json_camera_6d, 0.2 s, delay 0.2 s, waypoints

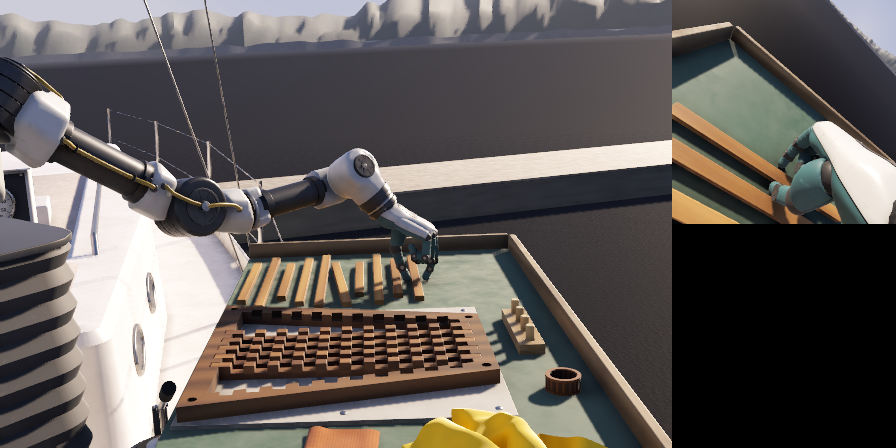R 148 91 1576, 6 98 21, 100 -5 -4, 10, tips 15 29 124, 16 64 126, 6 43 74, -10 40 66, -21 39 59. Base. Camera 448, -5 -98 -21
{"arm": {"position": [0.148, 0.091, 1.576], "rotation": [0.030, -0.211, 0.977, 0.998, -0.051, -0.042], "gripper": 0.010, "thumb": [0.015, 0.029, 0.124], "index": [0.016, 0.064, 0.126], "middle": [0.006, 0.043, 0.074], "ring": [-0.010, 0.040, 0.066], "little": [-0.021, 0.039, 0.059]}, "base": [0.000, 0.000, 0.000]}

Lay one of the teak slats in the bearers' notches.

{"arm": {"position": [0.147, 0.091, 1.576], "rotation": [0.021, -0.222, 0.975, 0.998, -0.056, -0.034], "gripper": 0.000, "thumb": [0.015, 0.036, 0.124], "index": [0.016, 0.054, 0.125], "middle": [0.006, 0.043, 0.074], "ring": [-0.010, 0.040, 0.066], "little": [-0.021, 0.039, 0.060]}, "base": [-0.001, 0.000, 0.000]}
